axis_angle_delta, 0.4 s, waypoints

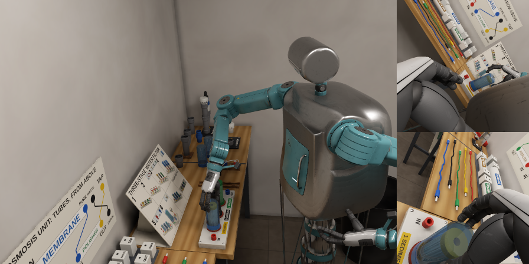R 434 -87 153, 0 -1 -100, 69 72 -1, 65, tips 15 7 125, 24 87 125, 6 87 126. L 63 202 218, 24 -97 3, -91 -22 34, 96, tips 15 12 123, 21 -106 124, 4 -106 125. Base. Camera 588 1044 1017, -10 -90 -42, -98 15 -9

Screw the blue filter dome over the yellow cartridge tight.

right position: 0.3 0.0 0.1; rotation: 0.01 0.00 1.00 31.0; gripper: 6.4; thumb: 0.0 -0.1 0.0; index: 0.0 0.0 0.0; middle: 0.0 0.0 0.0
left position: 0.0 0.0 0.0; thumb: 0.0 0.0 0.0
